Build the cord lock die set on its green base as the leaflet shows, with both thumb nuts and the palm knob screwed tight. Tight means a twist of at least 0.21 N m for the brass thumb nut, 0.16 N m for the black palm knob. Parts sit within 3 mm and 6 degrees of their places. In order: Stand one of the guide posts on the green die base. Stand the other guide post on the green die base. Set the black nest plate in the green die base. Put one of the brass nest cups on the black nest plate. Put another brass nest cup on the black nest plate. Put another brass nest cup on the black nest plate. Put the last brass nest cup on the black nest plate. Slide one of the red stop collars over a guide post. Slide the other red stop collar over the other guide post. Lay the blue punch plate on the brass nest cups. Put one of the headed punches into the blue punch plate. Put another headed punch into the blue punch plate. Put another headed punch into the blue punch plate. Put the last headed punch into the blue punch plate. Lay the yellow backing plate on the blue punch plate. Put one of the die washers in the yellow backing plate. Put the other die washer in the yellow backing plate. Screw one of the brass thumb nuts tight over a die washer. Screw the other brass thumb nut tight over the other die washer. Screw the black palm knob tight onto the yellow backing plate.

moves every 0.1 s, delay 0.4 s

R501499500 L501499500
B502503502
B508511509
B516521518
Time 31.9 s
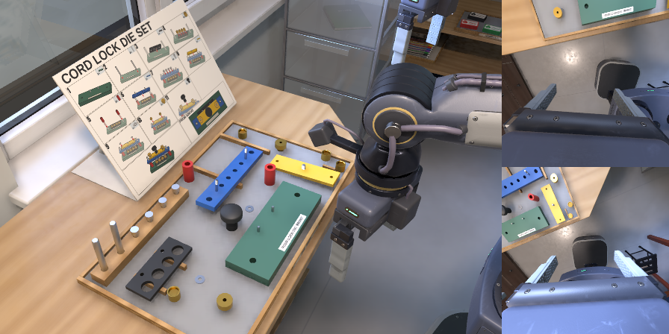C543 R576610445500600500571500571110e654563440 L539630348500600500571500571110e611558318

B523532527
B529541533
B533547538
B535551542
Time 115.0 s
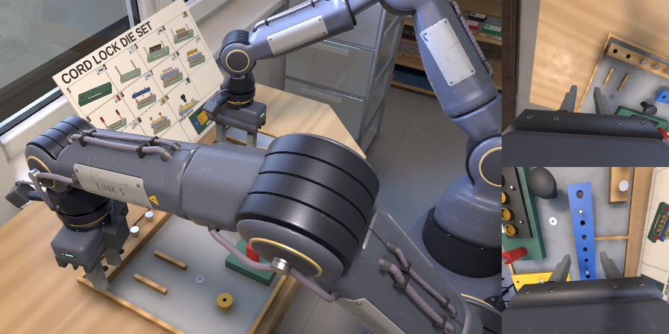C543 R493670442496599490411501545057e567580448 L448650351500600500525500597032e513570311

R500514498
R501508499
hold
hold
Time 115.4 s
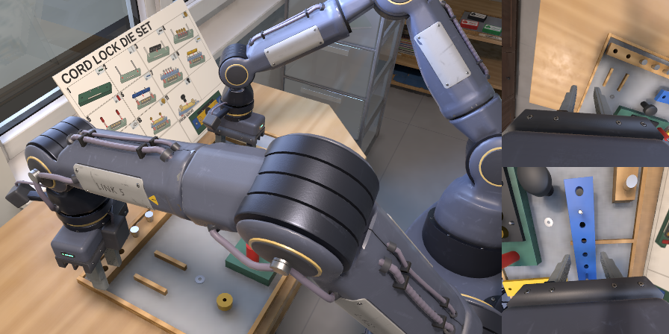C543 R492678441496600491410500544057e564583449 L448650351500600500525500597032e513570311

hold
R501499500500500500460
R501499500500500500460
R501500500500500500460
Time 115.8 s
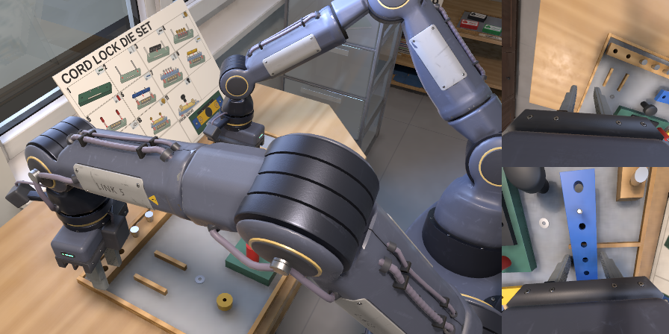C543 R492682441496600491410500544057e563584449 L448650351500600500525500597032e513570311

hold
R501499500500500501460
R501499500500500501490
R501499500500500500490
R500499500500500500490
hold
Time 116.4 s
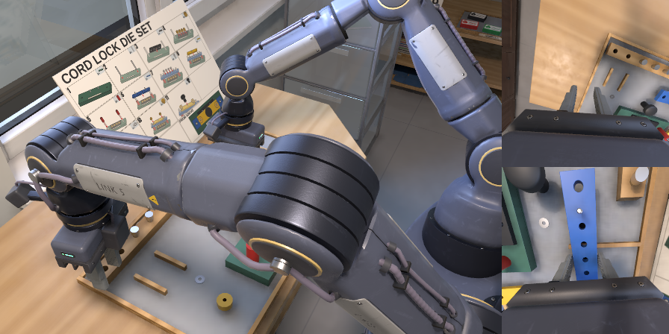C543 R492682441496600491410500544044e563584449 L448650351500600500525500597032e513570311

hold
hold
hold
R501497500
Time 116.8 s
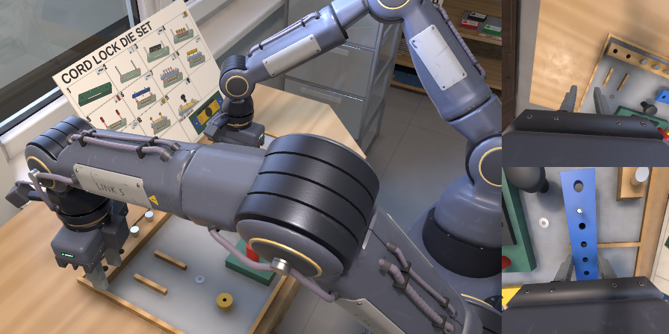C543 R492682441496600491410500544044e563584449 L448650351500600500525500597032e513570311

R501495500
R501490500
R501484499
R501470499
R503456497
R509448488501501500500
R515447478502501499500
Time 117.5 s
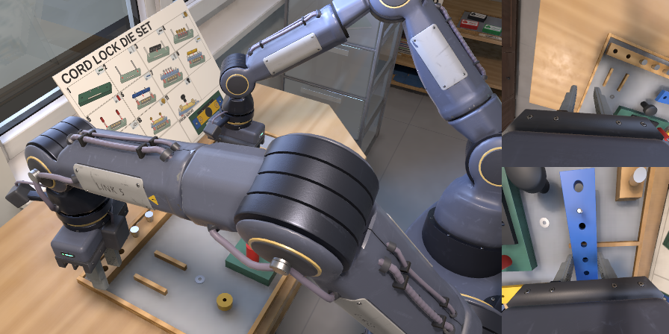C543 R492679441496600491410500544044e564582448 L448650351500600500525500597032e513570311

R522453466502501499500
R527462459502501498500
R529477457502501498500
R529490456502501498500
